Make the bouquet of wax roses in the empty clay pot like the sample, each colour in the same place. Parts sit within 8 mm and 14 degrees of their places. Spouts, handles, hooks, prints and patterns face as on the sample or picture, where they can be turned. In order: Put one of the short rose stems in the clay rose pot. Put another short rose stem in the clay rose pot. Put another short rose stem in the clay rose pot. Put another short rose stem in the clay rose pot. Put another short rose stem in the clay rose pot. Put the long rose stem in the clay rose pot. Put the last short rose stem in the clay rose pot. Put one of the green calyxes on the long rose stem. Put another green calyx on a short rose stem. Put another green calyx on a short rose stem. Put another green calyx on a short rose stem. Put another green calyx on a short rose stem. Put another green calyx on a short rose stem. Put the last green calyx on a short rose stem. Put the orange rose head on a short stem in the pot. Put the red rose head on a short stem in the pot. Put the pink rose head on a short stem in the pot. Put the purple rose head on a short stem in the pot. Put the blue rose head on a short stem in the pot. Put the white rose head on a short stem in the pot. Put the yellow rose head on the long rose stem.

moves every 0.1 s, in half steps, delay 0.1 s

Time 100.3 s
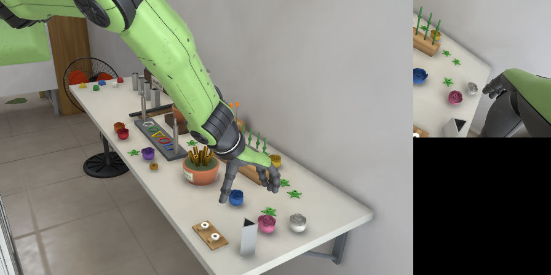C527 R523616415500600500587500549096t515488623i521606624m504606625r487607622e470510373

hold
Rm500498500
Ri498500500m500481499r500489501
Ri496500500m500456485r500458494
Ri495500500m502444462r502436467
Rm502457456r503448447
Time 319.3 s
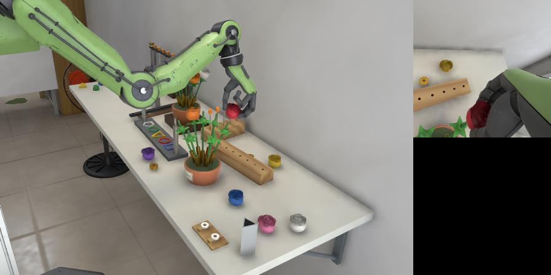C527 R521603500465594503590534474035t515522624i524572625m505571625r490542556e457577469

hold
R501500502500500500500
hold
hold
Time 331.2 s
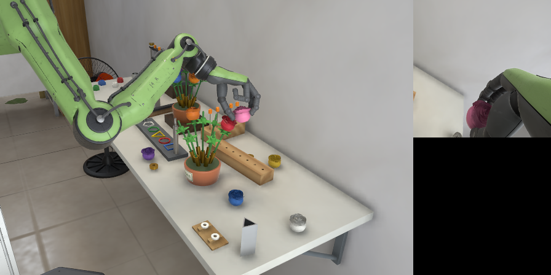C527 R524593471529592475595476520035t514523624i524573625m505572625r490543556e442583426

B500500501
B500500507
B500500519
R501500502 B500500534
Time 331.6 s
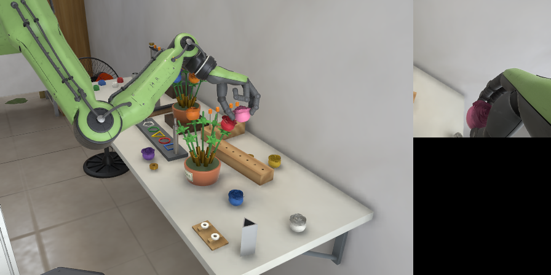C527 R524593473529592475595476521035t514523624i524573625m505572625r490543556e444583428

R501500504 B500500546
B500500557
B500500565
R500498503 B500500571
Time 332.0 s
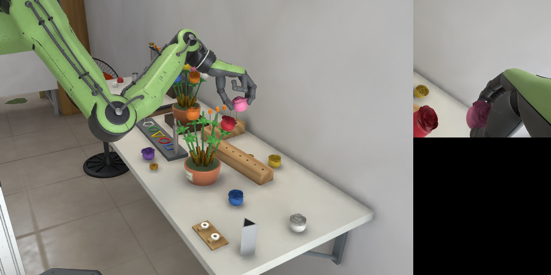C527 R524593498532593480590476535035t514523624i524573625m505572625r490543556e451583443

B500500574
B500500576
B500500574
B499500569
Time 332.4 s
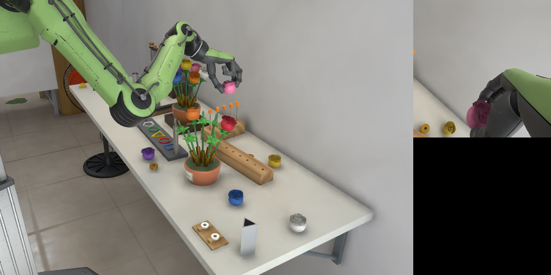C527 R516593535536593488580476554035t514523624i524573625m505572625r490543556e458583465

B499500561
B500500552
R499500498 B500500541
B500500528
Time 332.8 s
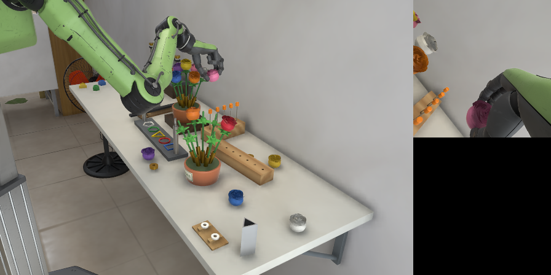C527 R504593561538593494570476568035t514523624i524573625m505572625r490543556e459583481

R500500497 B500500514
R501500494 B496500504
B487500499
B474500499
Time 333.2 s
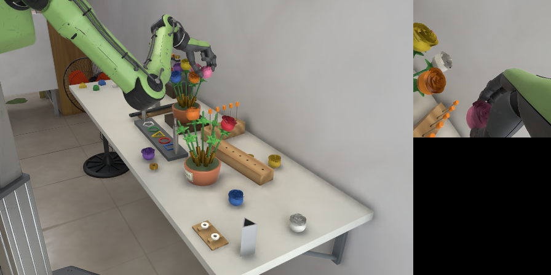C527 R501594566538592495567476570035t514523624i524573625m505572625r490543556e459583481

B462500501
B452500502
B444500502
B439500501
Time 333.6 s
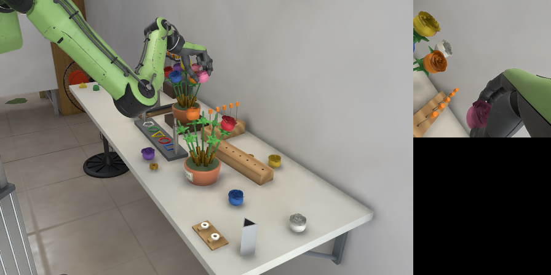C527 R497593552538592495567476570035t514523624i524573625m505572625r490543556e454583468

B436500501
B436500501
B439500500
B445500500
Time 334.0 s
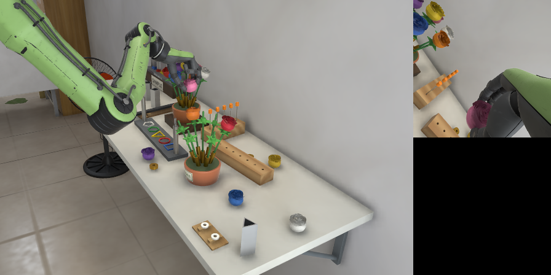C527 R486593523538592496567476570035t514523624i524573625m505572625r490543556e442583437

B453500500
R502502506 B462500500
B474500500
B487500500
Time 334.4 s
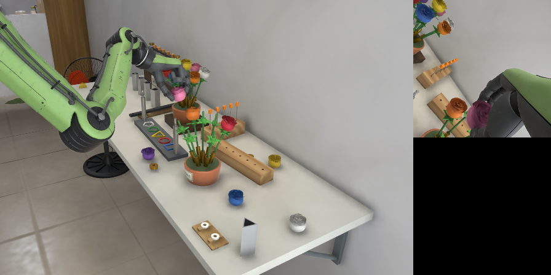C527 R479593504538592496567476570035t514523624i524573625m505572625r490543556e436583421

B496500494
B500500480
B501500461
R501498494 B501500446
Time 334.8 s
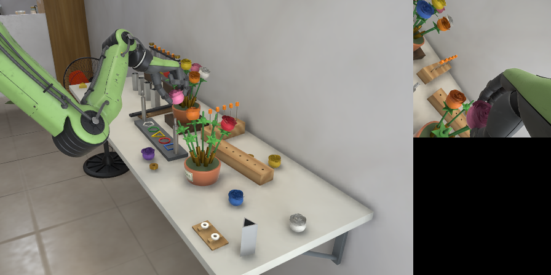C527 R480593501538592495568476569035t514523624i524573625m505572625r490543556e436583418

B500500436
B500500433
R500500500 B500500436
R500500503500500500500 B500500446
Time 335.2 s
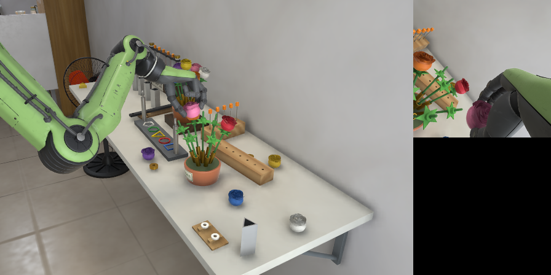C527 R493593469536592487581476553035t514523624i524573625m505572625r490543556e433583396

Rt503525493i498484496m501486495 B500500459
B500500476
R498500501
R498500504
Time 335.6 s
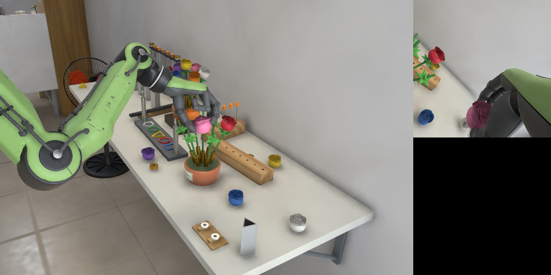C527 R498593453535592484586476545035t515522624i524573625m506572625r490543556e431583388

hold
hold
hold
hold
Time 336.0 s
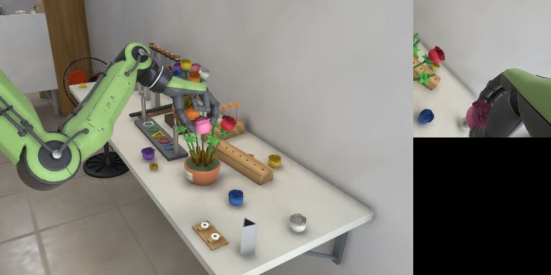C527 R498593453534592484586476545035t515522624i524573625m506572625r490543556e431583388

R493506521508498501500
R483514546518496504500
R473520572529494505500
R464522591539494508500
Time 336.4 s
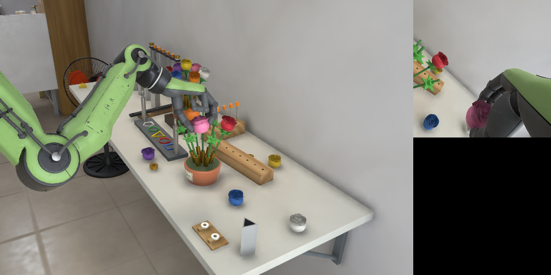C527 R495595460533594493586473544035t515522624i524573625m506572625r490543556e427587392

R463526592544496511500
R465530585541500514500
R474530564533502513500
R483524544523502510500
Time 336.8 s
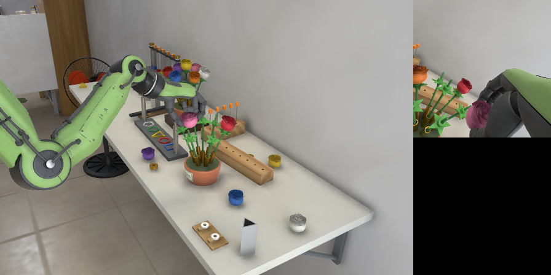C527 R488601480524594522588469537035t515522624i524573625m506572625r490543556e419593401

R490514520
R495504506
R498500501
hold
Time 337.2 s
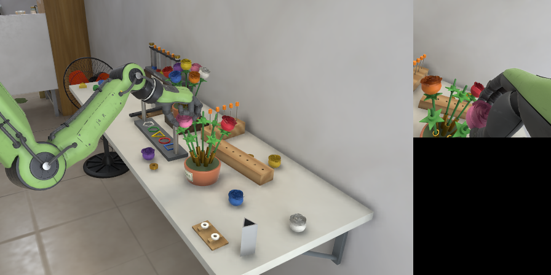C527 R486604484521593528589469534035t515522624i524572625m506572625r490543556e417594403

hold
R500504500502500499500
R502510499
R502512499503500500500
R502510499
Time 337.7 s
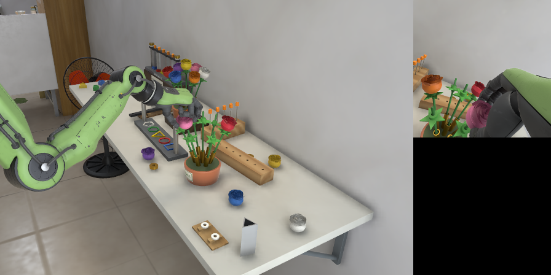C527 R486605484522593529589469534035t515522624i524572625m506572625r490543556e417594402

R501510502
R501510502500498500500
R501510502
R501510502499498498500
